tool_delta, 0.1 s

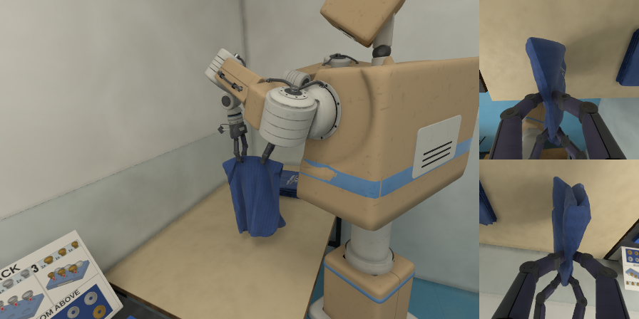R 74 307 905, -37 90 23, -41 6 -91, 1, tips 0 6 142, 0 23 145. L -9 306 943, 12 99 2, 42 -7 91, 1, tips 0 -6 143, 0 -24 145. Base. Camera 692, -3 31 95, 100 9 0

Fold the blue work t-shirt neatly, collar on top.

R492485493497500488499t500514490i500473489 L505505489497502488499t500484490i500529488 B500500500
